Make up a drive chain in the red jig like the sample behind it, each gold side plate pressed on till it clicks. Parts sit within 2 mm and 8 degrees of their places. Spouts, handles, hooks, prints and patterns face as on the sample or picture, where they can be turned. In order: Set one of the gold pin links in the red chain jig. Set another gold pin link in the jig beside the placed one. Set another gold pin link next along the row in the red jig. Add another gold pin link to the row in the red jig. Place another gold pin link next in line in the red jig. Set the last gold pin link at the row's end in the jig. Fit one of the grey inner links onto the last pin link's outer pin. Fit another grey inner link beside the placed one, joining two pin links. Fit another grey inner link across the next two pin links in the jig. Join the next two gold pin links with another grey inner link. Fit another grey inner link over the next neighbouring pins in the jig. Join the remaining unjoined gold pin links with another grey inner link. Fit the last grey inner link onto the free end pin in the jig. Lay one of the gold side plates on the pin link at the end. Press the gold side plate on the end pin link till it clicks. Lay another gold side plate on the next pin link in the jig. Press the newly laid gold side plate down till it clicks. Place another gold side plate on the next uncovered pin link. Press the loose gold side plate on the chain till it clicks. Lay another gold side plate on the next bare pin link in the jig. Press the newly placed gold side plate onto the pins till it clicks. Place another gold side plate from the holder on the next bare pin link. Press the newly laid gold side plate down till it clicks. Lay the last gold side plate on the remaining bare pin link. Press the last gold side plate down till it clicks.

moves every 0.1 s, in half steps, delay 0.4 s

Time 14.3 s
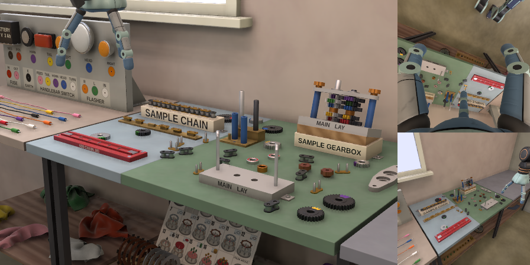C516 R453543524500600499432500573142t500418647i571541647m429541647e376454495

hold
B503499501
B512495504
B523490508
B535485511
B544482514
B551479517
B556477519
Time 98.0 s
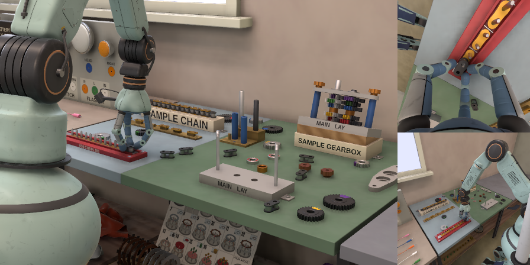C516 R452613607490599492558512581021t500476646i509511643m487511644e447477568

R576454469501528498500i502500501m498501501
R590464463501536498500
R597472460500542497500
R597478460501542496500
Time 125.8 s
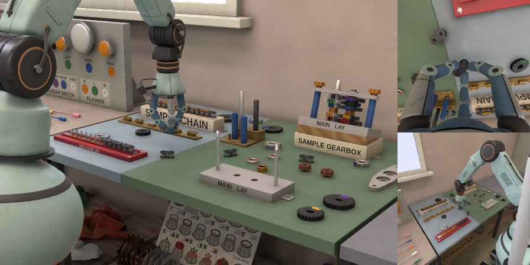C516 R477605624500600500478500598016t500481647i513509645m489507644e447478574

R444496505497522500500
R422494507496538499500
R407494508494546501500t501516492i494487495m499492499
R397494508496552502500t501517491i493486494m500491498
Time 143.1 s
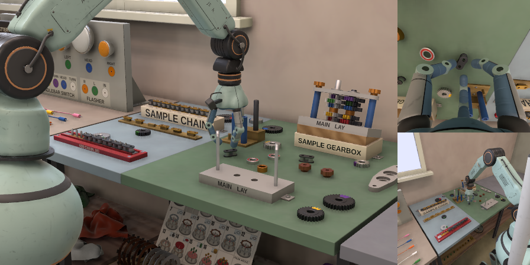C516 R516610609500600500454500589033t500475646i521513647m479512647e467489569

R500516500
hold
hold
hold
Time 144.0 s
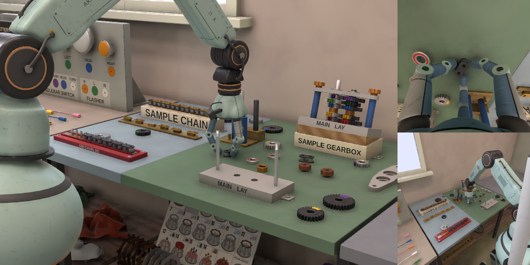C516 R516616609500600500453500588033t500476646i521513647m479512647e469492571

Rt500503499i496497498m504498498
Rt500508496i490493494m511493494
Rt500514493i484490490m516490490
R499492502t500516492i483489489m516489490
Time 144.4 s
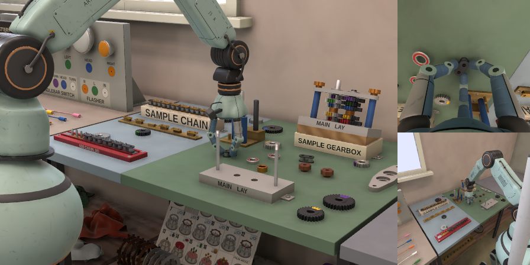C516 R516616609500600500453500588022t500480647i516510647m484509647e469492571

R496478502i488489492m512489492
R478462506498504499500t500516492i496491497m506488495
R449450514498512499500t500515492i492491493m505488495
R424454525498520499500i492491494m504488496
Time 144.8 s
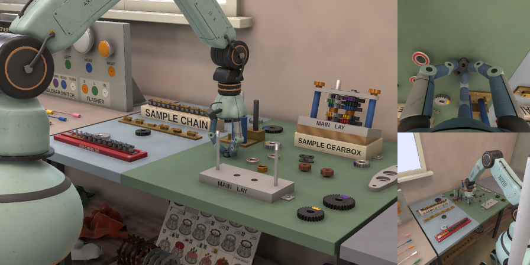C516 R516616609500600500453500588013t500480647i508507643m491509644e469492571

R404472531499528502500
R396488532499532502500i493491494m503488495
R392494534497534500500
R392496534497534500500i495490495m504487495
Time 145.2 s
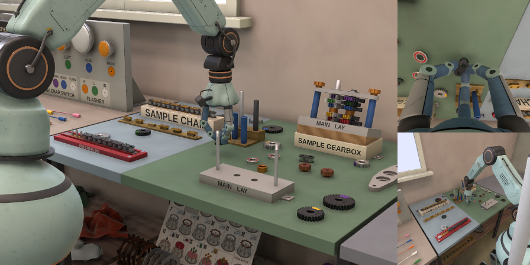C516 R509608611501600500458501591010t500480646i505507642m493508643e464486570

R392496534499534502500
R395498534498534503500
R395496534498534503500i497490495m504487495
R392496534499534502500
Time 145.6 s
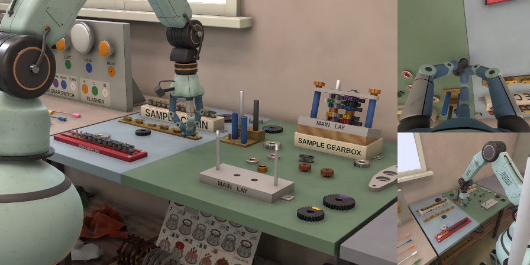C516 R486605618501600498481502598010t500480646i504507642m491507644e452479572

R393498532499534502500
R392498534498534503500t500517492i498489496m503488496
R395496534498534503500
R393496532498534503500
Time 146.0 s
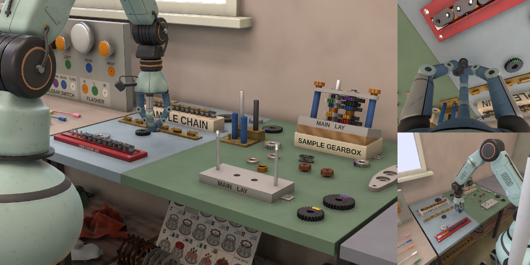C516 R463604625500600496507504600010t500479646i503507641m491506644e442476575

R393496532498534503500
R396500532498532503500t500518492i499489496m502488496
R402504531499528502500
R421508526499520502500
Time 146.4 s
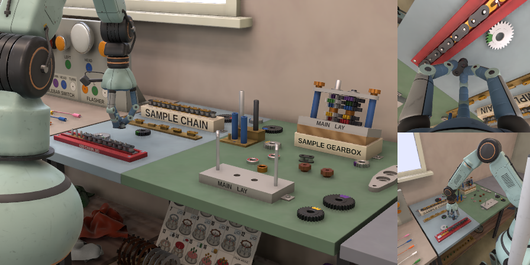C516 R439603632498600495532506595010t500479646i503506641m490505644e432476579

R449512514500510503500t500518491i500488496m502489496
R474510508
R490508503
hold
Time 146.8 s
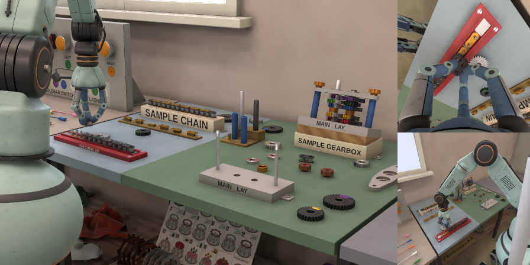C516 R417604638497600493552507585010t500479647i503506641m490505644e422477583

Ri500487496m501490497
hold
hold
hold
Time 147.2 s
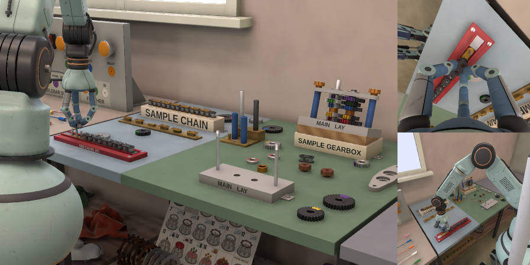C516 R412606640496600494554508584010t500479647i503506641m490505644e419479586

hold
R503510502500498500500
R506518505499496502500
R505524504
R502526501500498503500
R500524500502498501500
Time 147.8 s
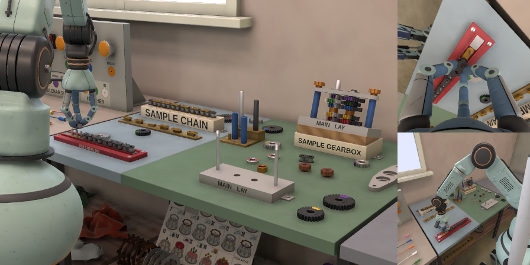C516 R412606640495600494554508584010t500478647i503506641m490505644e419479586

R501518498
R501510498t500519490i501487496
R500504500
hold
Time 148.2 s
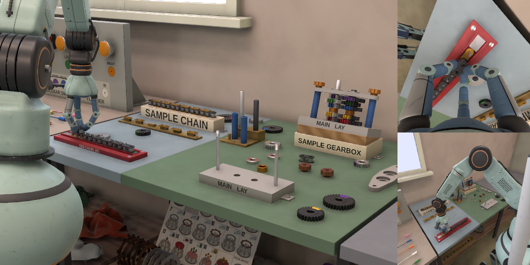C516 R413610641494600493552509585010t500478647i503506641m490505644e420482589

hold
hold
hold
Rt500510496i499496499m501496499
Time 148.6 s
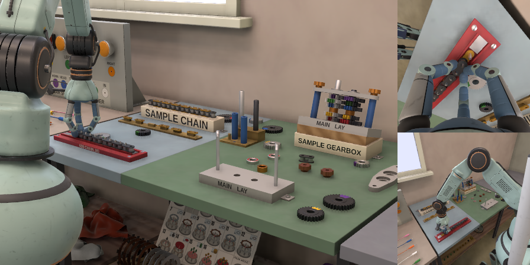C516 R413613640494600494552508585010t500479646i504506641m490505644e420484590

Rt500501500i499500500m501500500
Rt500498500i502501500m498501500
Rt500496500i504501500m496502500
Rt500496500i504501500
Rm497501500
Rt500501499i503501500
Rt500503499i502500500
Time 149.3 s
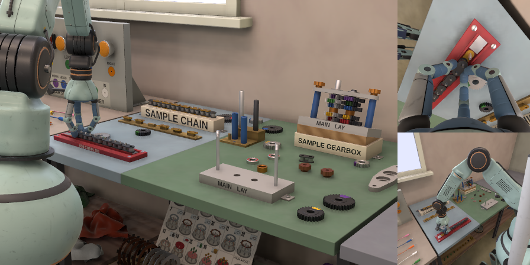C516 R413613640494600494552508585013t500477647i504507642m490506645e420484590

R502492501t500503500i501500500
R506478499
R525464494
R555456484i505502502m496502501
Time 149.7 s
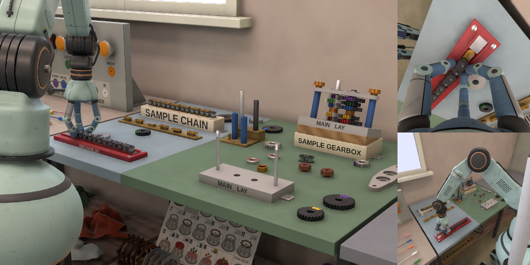C516 R413613640494600494552508585019t500474647i507508641m487508644e420484590

R581462476500498500500t500499500i509503503m494503501
R600480470501498498500i510503504m494503502
R607496468i508502503m496503501
R607502468500498497500
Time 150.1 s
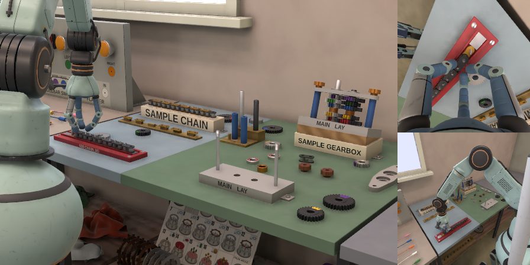C516 R415609640494600494552508585018t500476647i508508641m486508644e421481587

R606502469i503501501
R608502469502498497500m499500501
R611502468502496497500
R610502467
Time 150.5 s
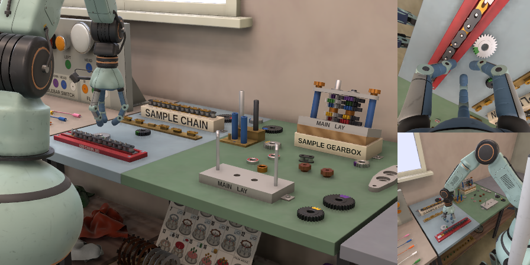C516 R436604634494600495551507586029t500476647i518511645m481511646e430477580

R606502469500498497500
R606502469
R607502468502498497500
R607504468502498497500
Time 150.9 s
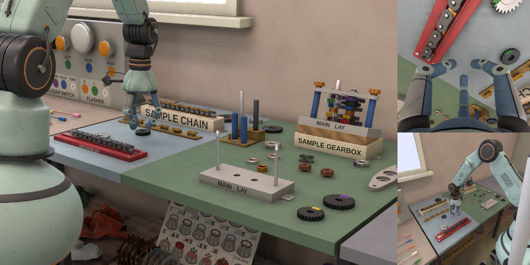C516 R459604627495600496549506587032t500476647i520512646m479512647e440477577

R607502468
R607502468500498497500
R607502468501496496500
R607504468
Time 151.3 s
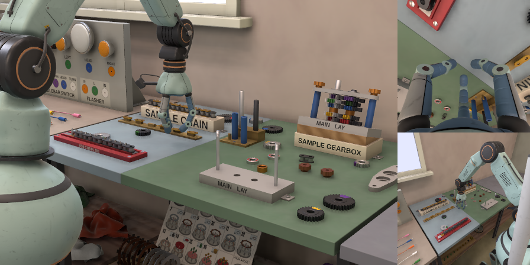C516 R483605621496600497548505588032t500476647i520512646m479512647e451479574

R607502468501498498500
R607502468501498498500
R607502468502498497500
R607504468
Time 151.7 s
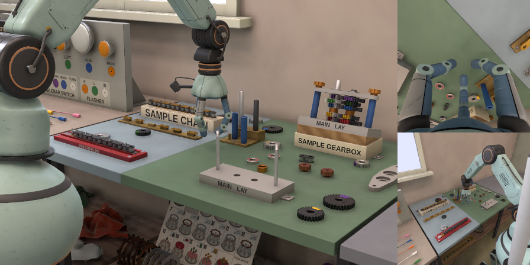C516 R506605614498600497546504588032t500476647i520512646m479512647e461485571

R606504469502498497500
R607504468
R604506468501498498500
R598510469501498498500
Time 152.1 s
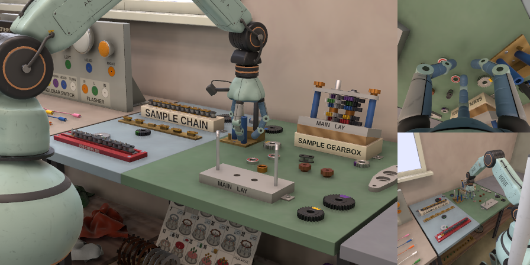C516 R530605607498600499545502589032t500476647i520512646m479512647e473493567

R581516476
R551520486
R525518494500500497500
hold
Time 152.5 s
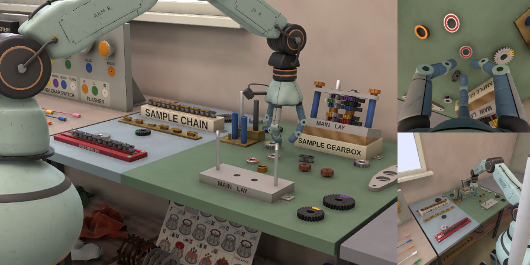C516 R553606600499600500544501590032t500476647i520512646m479512647e485506564

hold
hold
hold
hold
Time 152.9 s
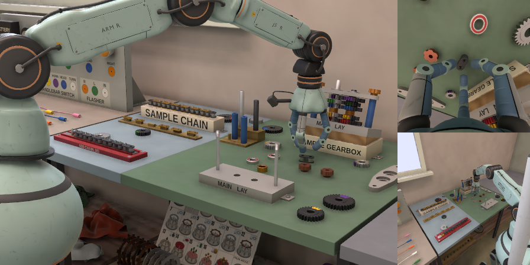C516 R565610597499600500544501590032t500476647i520512646m479512647e491520561

R502512501500498500500
R502524504
R502528504
R502524501
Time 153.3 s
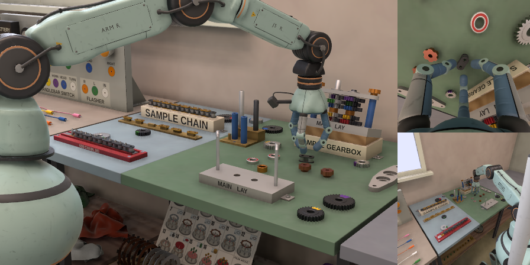C516 R565610596500600500544500590032t500476647i520512646m479512647e491519561

R500514500
hold
hold
R500500500
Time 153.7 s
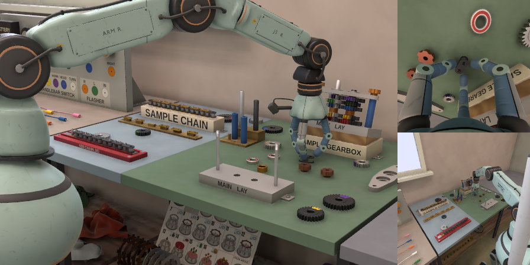C516 R566615597500600500543500590032t500476647i520512646m479512647e492523562

Rt500505500i497498500m505497499
hold
Rt500505500i497498500m505497500
Rt500505500i497498500m504498500
Rt500501500i497498500m500501500
Rt500503499i497498499m504497498
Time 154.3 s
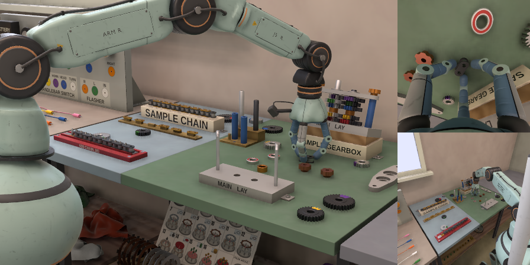C516 R565616597500600500543500590031t500477647i520512646m480511647e492524562

Rt500509496i490494495m511493494
Rt500514493i485491491m517489490
R500498500t500511495i489492494m511492494
R497486500t500511494i492492495m505493496
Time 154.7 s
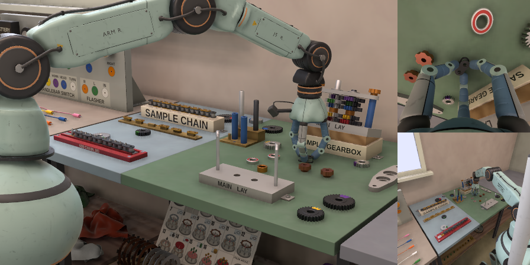C516 R566616597500600500543500590023t500481647i518511647m483510647e492524562

R490470503t500512494i494491496m501494499
R466454512i495490496
R440448520
R414456528499502502500
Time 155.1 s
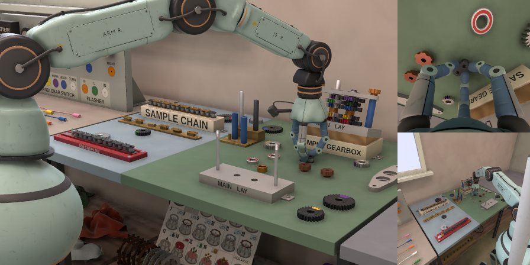C516 R566616597500600500543500590015t500481647i512511645m491508643e492524562

R402474531499504502500t500513494i494489495m503492497
R396486535499504502500i495488495m502492497
R395490534t500515493i493487494m504491496
R392492534498502503500t500517492i491486493m505490496
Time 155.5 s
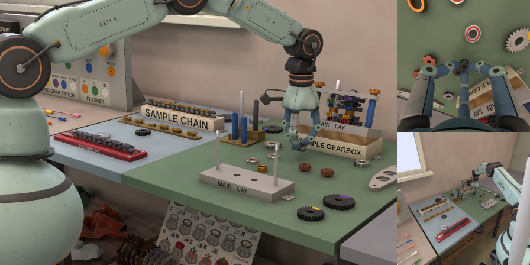C516 R558607599500600500543500590016t500481646i513510645m490507644e487511563

R392492534498504503500t500515492i493488494m502492497
R394494535499504502500t500516492i492486493m504491496
R394496535499504502500i491486493m504490496
R398498533t500517492
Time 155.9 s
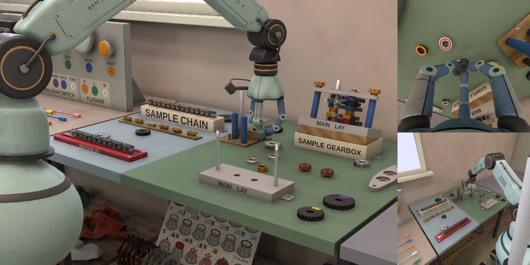C516 R536603606500600499545501589015t500481647i513509645m491507644e475495566

R395498534498502503500t500515493i494488495m500492498
R395500534498504503500t500514494i496489496m498494500
R394500535t500515493i495487495m500492499
R394500535499504502500i496489496m498493499
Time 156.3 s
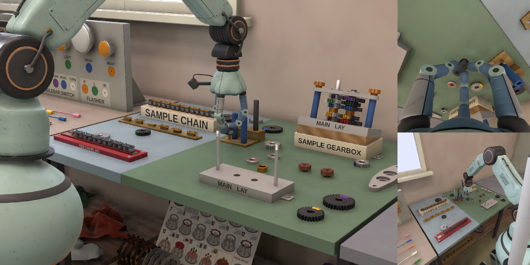C516 R513602613499600498547502588015t500481647i513509644m491507644e463485570

R395500534t500517491i494488494m500491497
R393500532500502503500t500515493i496489496m498493499
R393500532499504504500t500516492i494488495m500492498
R395500534t500517491i493487493m502490496
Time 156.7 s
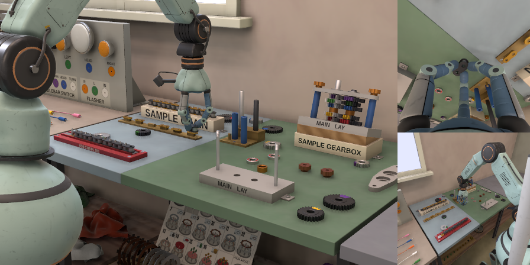C516 R490602621499600497549503587016t500480647i513509645m490507645e452480573

R394500535499502502500t501516492i494488495m500491498
R395500534499504502500t501517491i493486493m501490497
R395502534t501516492i495488495m499492499
R395502534500502503500t501518491i493487494m501491498
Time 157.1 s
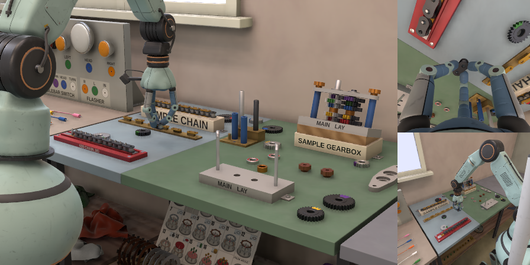C516 R466602627498600496551505586016t500480647i513508645m490507644e442477576

R394500535499502504500i493486493m501490497
R393500532498504503500
R394502531499504502500
R399504532t501516492i495488495m499492498
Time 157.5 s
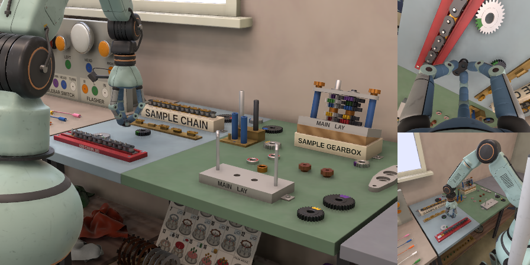C516 R443602635497600495553506584015t500480646i513508644m490506644e433477580

R407508530500502503500t501518491i494487494m500491497
R436512522t501519490i493486493m501490497
R464514511t501517492i495488496m499492499
R485510504t501515493i497490496m498494499
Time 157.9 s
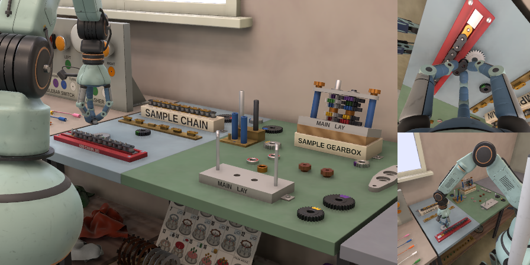C516 R420602642496600494555507583015t500480647i513508644m490506644e423479584

R494506501t501514494i497490497
Rt501514493m498494499
Rt501516492
hold
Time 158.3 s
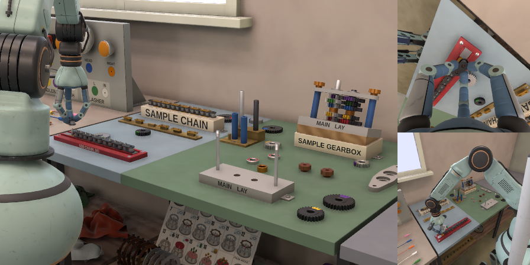C516 R405605646496600494556507582015t500480646i513508644m490506644e416482589

hold
hold
R502508501500492500500
R502518504498486499500
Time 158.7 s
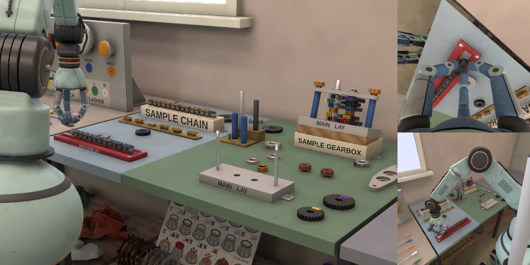C516 R405606647495600494556507582016t500480646i513509645m490506644e415482589

R500522503498486499500
R499522502500490500500
R500522500
R501518498500498500500
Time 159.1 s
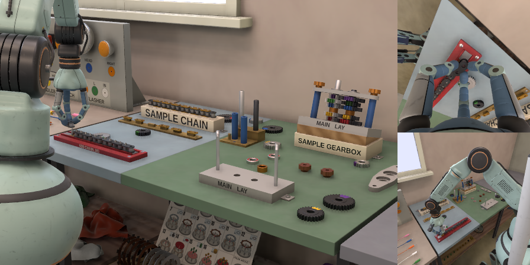C516 R405607647496600494553508584016t500480646i514509645m489507644e416483589

R500510500
R500504500t501515493i496490496
hold
hold
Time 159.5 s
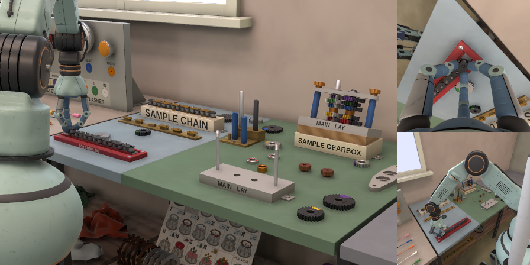C516 R405612647496600493548508587016t500480646i514509645m489507644e415486592

hold
Rt500508497i498495498m499497500
Rt500501500i499500500m501500500
Rt500498500i502501500m498501500
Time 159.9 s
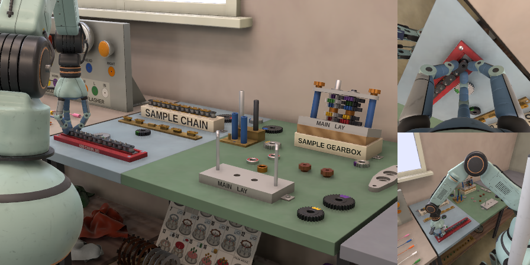C516 R405613647496600493547508588016t500480646i513509645m489507644e415487593

Rt500496499i504501500m496502500
Rt500497499i504501500m495502500
hold
Ri503501501m495502501
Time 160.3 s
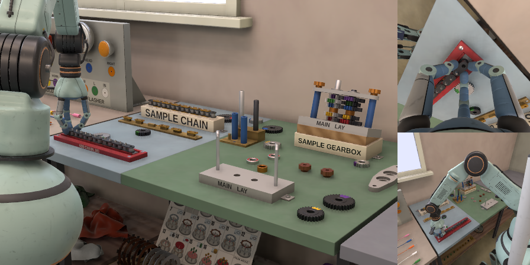C516 R405612647496600493547508588017t500479647i513510645m490507644e415487593

Ri503501501m495502502
R502492501i503501501m495502502
R503480502m496502501
R517468510504490498500
